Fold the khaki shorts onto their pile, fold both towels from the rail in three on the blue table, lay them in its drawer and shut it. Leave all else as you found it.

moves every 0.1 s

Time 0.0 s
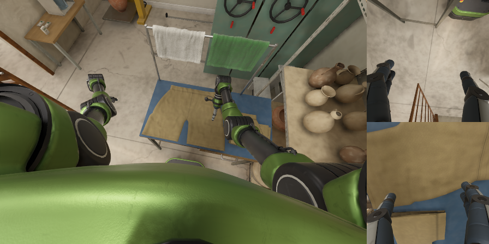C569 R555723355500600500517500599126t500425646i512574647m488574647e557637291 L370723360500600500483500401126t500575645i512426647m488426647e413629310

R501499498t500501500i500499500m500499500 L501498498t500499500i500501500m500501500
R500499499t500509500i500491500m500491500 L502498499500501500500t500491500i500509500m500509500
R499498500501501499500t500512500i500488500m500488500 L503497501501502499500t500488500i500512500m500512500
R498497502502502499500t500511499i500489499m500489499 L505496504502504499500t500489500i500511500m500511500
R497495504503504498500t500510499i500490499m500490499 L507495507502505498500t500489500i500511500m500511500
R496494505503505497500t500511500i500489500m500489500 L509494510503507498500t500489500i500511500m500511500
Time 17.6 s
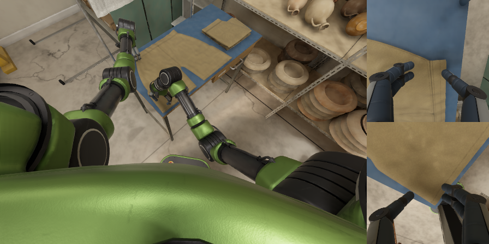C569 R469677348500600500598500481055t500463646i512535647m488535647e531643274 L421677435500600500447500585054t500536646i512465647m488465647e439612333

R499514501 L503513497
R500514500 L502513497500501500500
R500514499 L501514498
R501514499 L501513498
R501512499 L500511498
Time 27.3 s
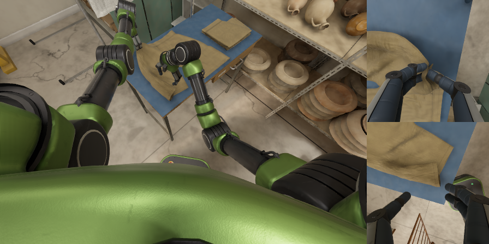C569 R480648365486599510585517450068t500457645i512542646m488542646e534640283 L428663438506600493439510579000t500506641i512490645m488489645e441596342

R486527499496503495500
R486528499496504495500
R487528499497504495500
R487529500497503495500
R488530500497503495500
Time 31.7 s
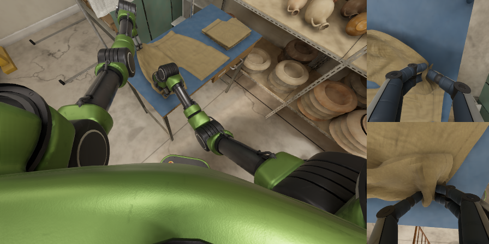C569 R469684368500600500581500441025t500479643i512522644m488521645e527637284 L428663438506600493439510579000t500506641i512490645m488489645e441598341

R498502501t500492503i500506503m500507502 L502499497
R498503501i500505503m500505502 L502499497
Rt500501500i500502502m500501501 L503498496
R499504500t500508498i500496500m500495499
R499504501t500515495i500489498m500488497
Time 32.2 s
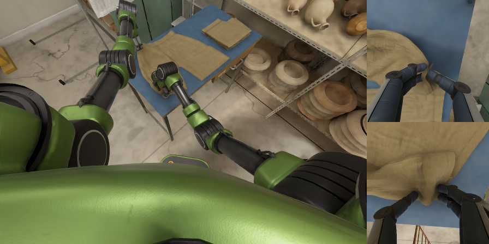C569 R468684369500600500581500441035t500474645i512526646m488526646e526636285 L429663437506600493439510579000t500506641i512490645m488489645e441600341

R498504501t500522492i500483496m500482495 L502499497
R498503502t500521492i500482495m500482495
R498502501t500514495i500486496m500487496 L502499497
R498501501t500507498i500491498m500491498 L502498497
R498501500t500504500i500493500m500493499 L502498497
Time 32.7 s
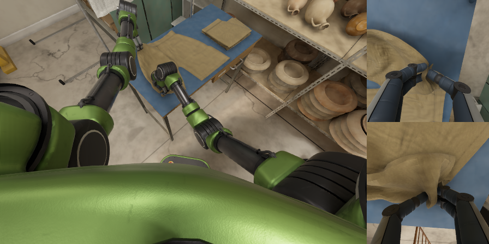C569 R467685370500600500581500441001t500493639i512511642m488511643e526635285 L429663437506600493439510579000t500506641i512490645m488489645e442601340

R498501501t500506499i500493499m500492499 L502498496
R498501501 L502499497
R497502501t500510496i500489497m500489496 L502499497
R497502501 L502499497
Rt500513494i500487495m500487495
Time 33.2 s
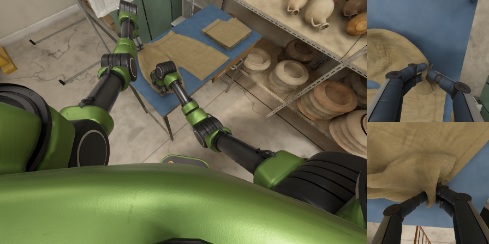C569 R466685371500600500581500441000t500493641i512510644m488510644e525634287 L430663436506600493439510579000t500506641i512490645m488489645e442602339

R498503501t500514493i500487494m500486494 L502499497
R498503501 L502499497
R497503501i500486494
R498503501
L501499498
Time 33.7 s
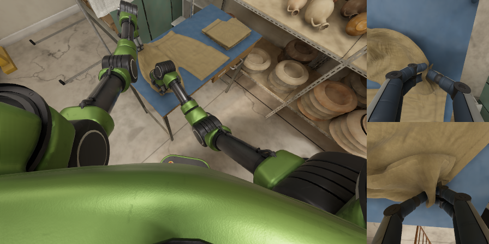C569 R465685372500600500581500441000t500493641i512510644m488510644e524633288 L430663436506600493439510579000t500506641i512490645m488489645e442603339

hold
hold
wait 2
R501500498
R501496498501500501500 L501498498
R501490498i500487495
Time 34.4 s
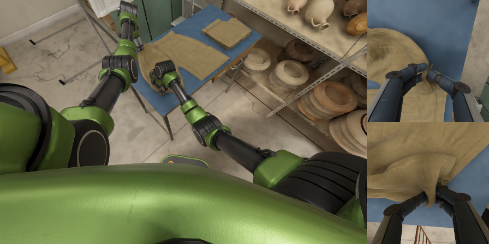C569 R465684372500600500581500441000t500493641i512509644m488509644e524633288 L430663435506600493439510579000t500506641i512490645m488489645e442604339

R502482498502500502500
R503474498502500503500t500514493m500486494 L502498497
R504468498502500504500i500487494 L502497497
R505464499502500504500t500514493 L502497497
R506461500502500504500m500486494 L502497497
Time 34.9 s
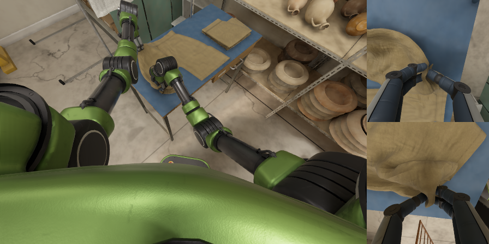C569 R466675372496600502581505441000t500493641i512509644m488509644e526635286 L431662435506600493439510579000t500506641i512490645m488489645e442604338

R507460501503500504500 L502498497
R508460501503500505500t500515493 L502498497
R508461501503500505500 L502498496
R509462501502500505500 L502498496
R509462502502499505500i500486494 L502498496
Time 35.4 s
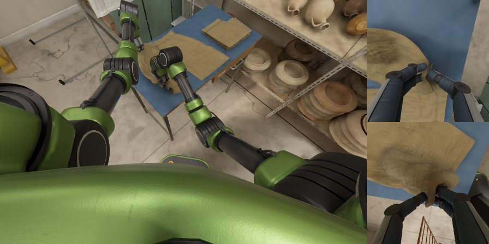C569 R468660372490599506580512441000t500493641i512509644m488509645e528635287 L431662434506600493439510579000t500506641i512490645m488489645e443606338

R510462504502499505500t500515492m500485493 L502497497
R512463506502499505500 L502497497
R513463507502500504500 L502497497500500499500
R515463508503500505500
R516463509503500505500 L502497497
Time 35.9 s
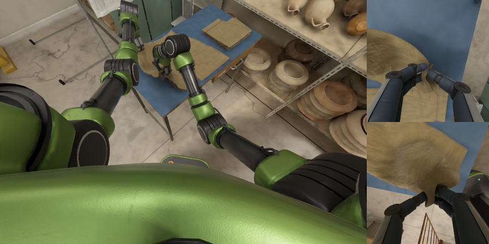C569 R472646375483598509579519442000t500493641i512509645m488509644e529633290 L432662434507599493439510579000t500506641i512490645m488489645e443606337

R517465510503500505500
R517467510502500504500 L502497497
R516471509502500504500 L502498497
R513475508 L502498497
R511482506501499503500
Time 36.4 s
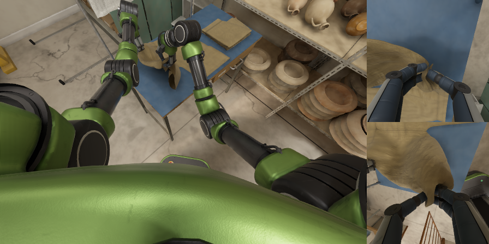C569 R478634379478597512578525443000t500493641i512509645m488509644e532631294 L432661433507599493439510579000t500506641i512490645m488489645e443607337

R508487504
hold
R503495501
hold
hold
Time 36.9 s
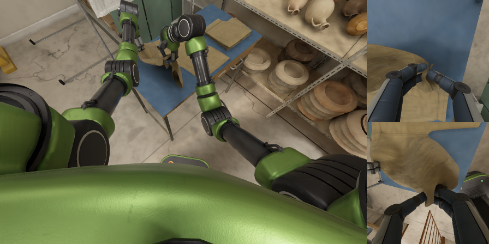C569 R480631381476596512578527444000t500493641i512509645m488509644e533629296 L432661433507599493439510579000t500506641i512490645m488489645e443607337

hold
L501498498
hold
hold
hold
